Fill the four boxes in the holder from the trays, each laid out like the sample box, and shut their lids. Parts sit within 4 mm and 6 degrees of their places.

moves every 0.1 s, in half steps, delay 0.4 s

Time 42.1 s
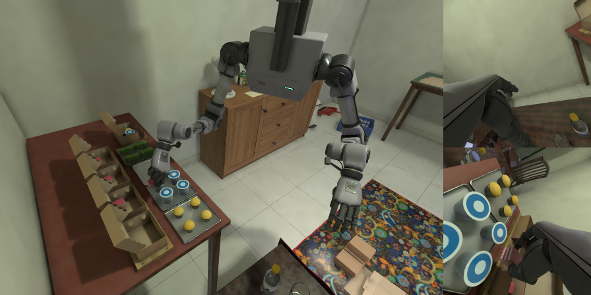C537 R439670415444580480544509411011t515528624i522566625m505543570r489541562l473538556e496649510 L604657369492598484543518589096t515512623i526395624m505394625r484394622l460398603e661641462

hold
hold
hold
hold
R502492470
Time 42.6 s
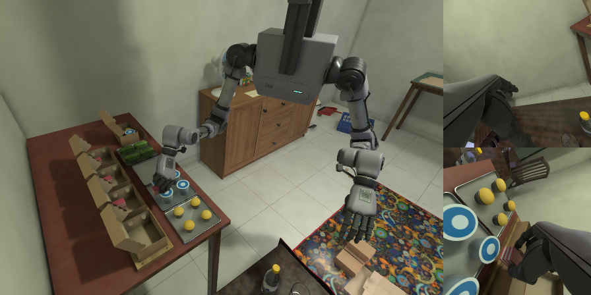C537 R444671409444580480545509411011t515528624i522566625m505543570r489541562l473538556e501649503 L609658363492598484542518589096t515512623i526395624m505394625r484394622l460398603e667641456

R503486436500498500500
R501478399
R497478382500498500500
R483486377500496500500
R467500386
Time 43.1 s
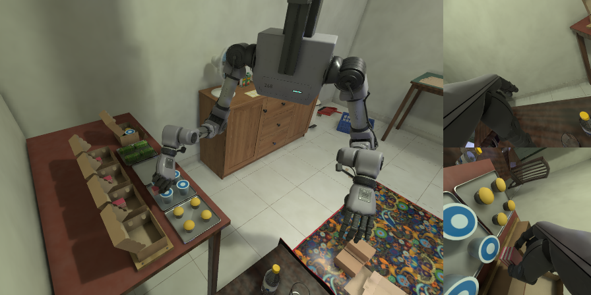C537 R444670407444580480545509411011t515528624i522566625m505543570r489541562l473538556e502649501 L609658363492598484542518589096t515512623i526395624m505394625r484394622l460398603e666641456

R452510405500496500500
R448518429
R458518457
R474514477498500501500
R487510493
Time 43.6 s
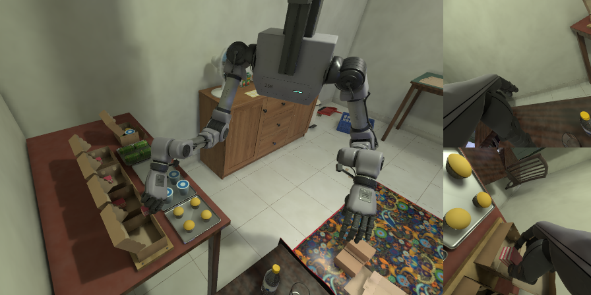C537 R441667378445580479547509412011t515528624i522566625m505543570r489541562l473538556e501640471 L610658362493598484542518589096t515512623i526395624m505394625r484394622l460398603e666641456

R493504498
hold
R500500500
hold
hold
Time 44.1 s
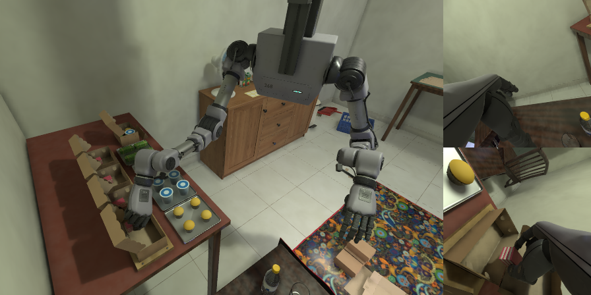C537 R432670366445580478548509413011t515528624i522566625m505543570r489541562l473538556e494630460 L610658362492598484542518589096t515512623i526395624m505394625r484394622l460398603e666641456

R500522503
R500542503500502500500
R500560503
R500562500500502500500
R500554500
R500538500
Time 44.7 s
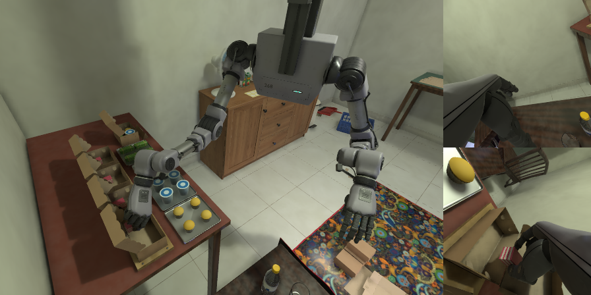C537 R432672366444580478548509413011t515528624i522566625m505543570r489541562l473538556e494630460 L609658362492598484542518589096t515512623i526395624m505394625r484394622l460398603e666641456

R500526500
R502516499t500502500i500498500
Rt500501500i500499500
Rt500499500i500501500
hold
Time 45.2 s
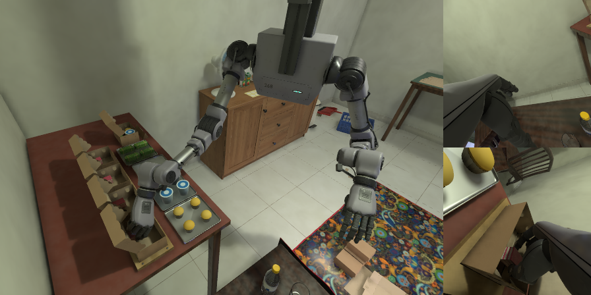C537 R432686367444580479547509412011t515528624i522566625m505543570r489541562l473538556e494630459 L610658362492598484542518589096t515512623i526395624m505394625r484394622l460398603e666641456

Rt500499500i500501500
Rt500499500i500501500
Rt500498500i500502500
hold
hold
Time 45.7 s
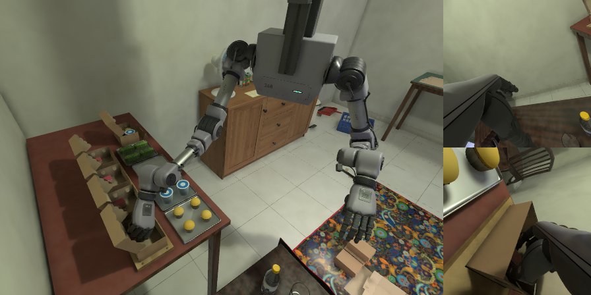C537 R432688367444580479547509412013t515527624i522567625m505543570r489541562l473538556e494629459 L610658362492598484542518589096t515512623i526395624m505394625r484394622l460398603e666641456

Rt500498500m500500502r500500501l500500501
R500500500501500502500m500500503r500499502l500499502
R502498496513498510500t500498500m500500503r500499503l500499502
R505494493526498520500l500499502
R507492492534498526500l500500501
R508492494537498530500t501502500i500499500m500500501r500500501l500500501
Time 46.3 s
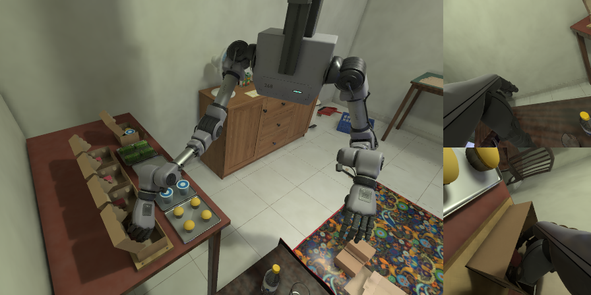C537 R432688367444580479547509412017t514525624i522570625m505543571r489541563l473538556e494629459 L610658362492598484542518589096t515512623i526395624m505394625r484394622l460398603e666641456

R500496500534498529500t501505500i500496500
R497500505530500527500
R495502507522502521500t500499500i500499500
R497500505514502514500t500502500i500498500m500500499r500500499l500500499
R500500503509502508500t500500501i500499500m500501500r500501500l500501500
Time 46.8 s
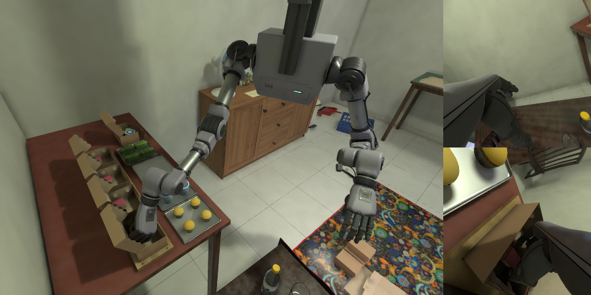C537 R432687366431572495544537418018t515524624i522569625m505543574r489540566l473537559e498623450 L610658362492598484542518589096t515512623i526395624m505394625r484394622l460398603e666641456

R500496500503500503500t500502500i500498500r500500499l500501500
R505478496t500502499i500497499m500500499r500500499l500500499
R507458497t500501500i500499500m500499500r500500501l500499500
R509440495r500500501
R506438498m500500501l500500501
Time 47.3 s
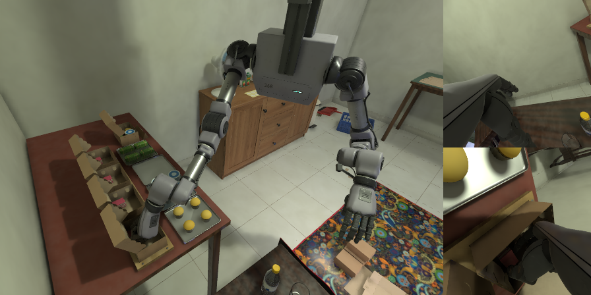C537 R431686368420560508536558427012t515527624i522566625m505543574r489540566l473538559e499617444 L610658362492598484542518589096t515512623i526395624m505394625r484394622l460398603e666641456

R504450499
R503470500
R503486500
hold
hold
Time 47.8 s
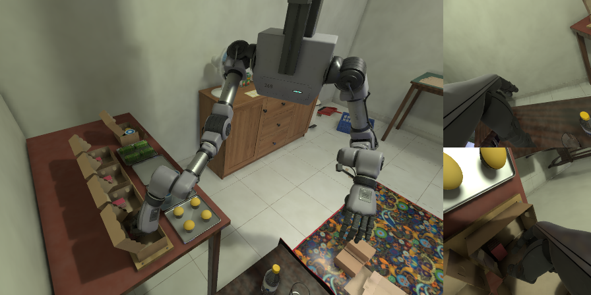C537 R432675367420559507536557427010t515528625i522564625m505543574r489540566l473537559e502621446 L610658362492598484542518589096t515512623i526395624m505394625r484394622l460398603e666641456

hold
R510494512496516498500t500497500i500503500
R521490526491532495500t500493500i501507500
R523490541487546490500t500491500i501509500
R514490553483556488500
